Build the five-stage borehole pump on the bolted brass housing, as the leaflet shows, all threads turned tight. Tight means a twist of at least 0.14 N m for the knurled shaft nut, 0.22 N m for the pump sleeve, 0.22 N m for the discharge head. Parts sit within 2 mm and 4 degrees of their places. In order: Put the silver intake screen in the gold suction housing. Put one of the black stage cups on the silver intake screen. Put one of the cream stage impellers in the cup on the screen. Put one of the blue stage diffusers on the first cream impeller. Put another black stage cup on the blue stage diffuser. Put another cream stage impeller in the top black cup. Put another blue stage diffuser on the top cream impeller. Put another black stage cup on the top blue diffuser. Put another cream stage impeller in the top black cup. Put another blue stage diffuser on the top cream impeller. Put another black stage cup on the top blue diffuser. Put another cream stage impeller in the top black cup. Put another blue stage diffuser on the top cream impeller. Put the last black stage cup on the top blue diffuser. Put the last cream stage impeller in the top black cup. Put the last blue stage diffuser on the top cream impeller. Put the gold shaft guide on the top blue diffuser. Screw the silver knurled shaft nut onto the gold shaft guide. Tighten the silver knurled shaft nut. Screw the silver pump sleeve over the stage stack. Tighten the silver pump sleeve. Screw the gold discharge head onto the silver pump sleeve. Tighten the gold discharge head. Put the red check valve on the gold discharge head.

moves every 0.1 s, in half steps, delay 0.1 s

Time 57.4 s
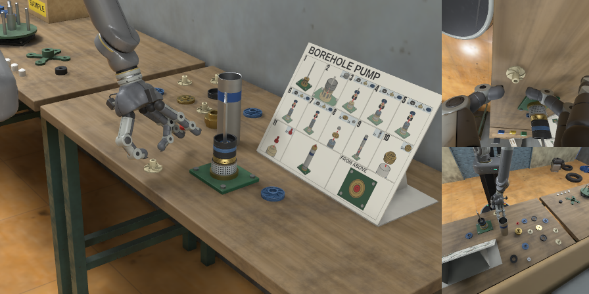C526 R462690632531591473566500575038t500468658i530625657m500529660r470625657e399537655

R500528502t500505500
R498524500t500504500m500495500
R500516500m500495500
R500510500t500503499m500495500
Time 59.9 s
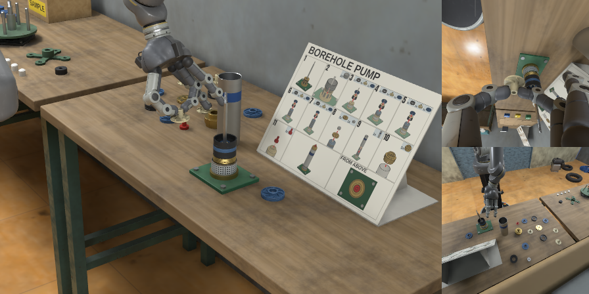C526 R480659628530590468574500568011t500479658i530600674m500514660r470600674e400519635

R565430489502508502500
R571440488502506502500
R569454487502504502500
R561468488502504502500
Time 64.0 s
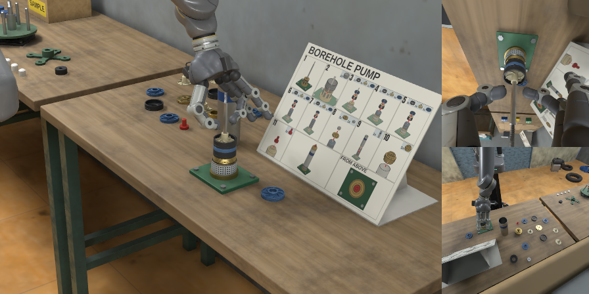C526 R504665625526591469577500564033t500470658i530607670m500526660r470607670e420531635

R477414537502486502500t500499500i500513490r500513490e448448473
R472426558500482502500i500510492r500510492
R468440573500478502500i500507494r500507494
R465458586500476502500
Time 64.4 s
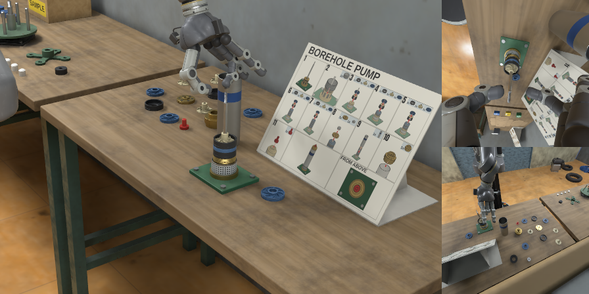C526 R498647635529592474568499573040t500467658i530622659m500530660r470622659e409520629

R464476592501474504500
R465490596501472504500i500501499r500502498
R465500596503470504500
R464508594503470504500
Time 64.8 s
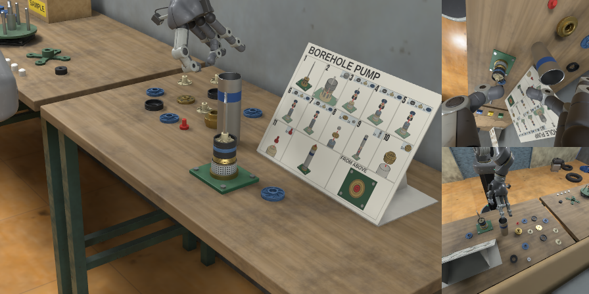C526 R490643655532593481551500586040t500467658i530623658m500530660r470623659e402517629

R464516594503470504500
R462522594503468504500i500502498
R462526592503468504500
R462528590503470504500
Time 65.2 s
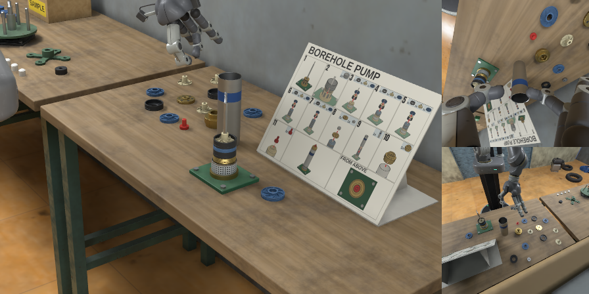C526 R482646677533594490529500596040t500467658i530623658m500530660r470623659e401519633

R464532590503470504500
R464536588501470506500
R463538586501468506500
R463540586503468504500
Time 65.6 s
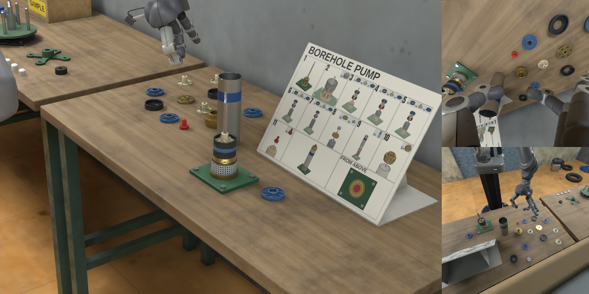C526 R474654697531595497506501600040t500467658i530623659m500530660r470623659e402524640

R463542586503470504500
R465544586501470504500
R467546583501470504500
R467548581501470504500
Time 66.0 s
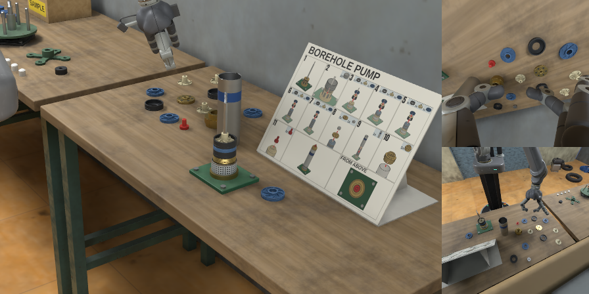C526 R465664716527596504482501598040t500467658i530623659m500530660r470623659e405533648

R467548581501470504500
R469550583501470504500
R471554583501470504500
R475556580501470504500
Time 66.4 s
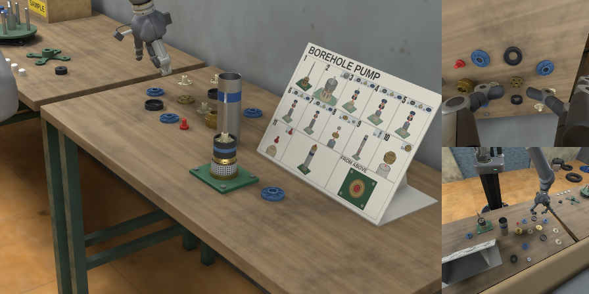C526 R458675735523597508460501592040t500467658i530623659m500530660r470623659e408546657

R476556578501472504500
R481554569501474504500
R486548556501478504500
R493536535502486502500
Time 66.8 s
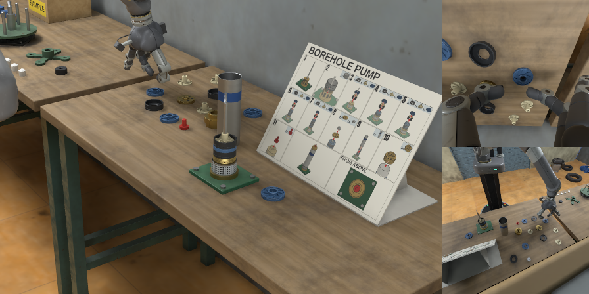C526 R453687751517598511442501581040t500467658i530623659m500530660r470623659e411564665

R496524517502490500500
R499510506
hold
hold
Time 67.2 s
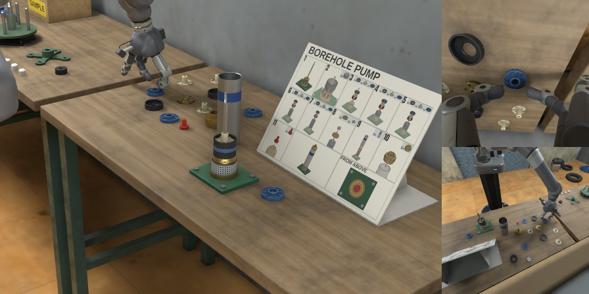C526 R452692755516598513437500578040t500467658i530623659m500530660r470623659e412572667

hold
hold
R500510498t500505500i500502498m500496500r500502498
R500520498t500506500m500495500
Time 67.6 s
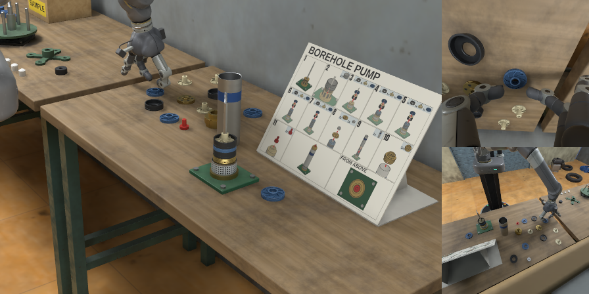C526 R452692755516598513437500578040t500467658i530623659m500530660r470623659e412572667

R500522500m500495500
R500520500m500495500
R500514498t500503500m500495500
R500508500m500495500
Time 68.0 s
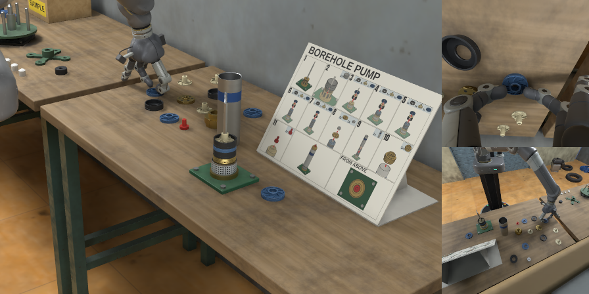C526 R452697755516598513437500578028t500473659i530622660m500524660r470622659e412575668

Rt500503499m500495500
Rt500504499m500495500
Rm500495500
Rt500504500m500495500
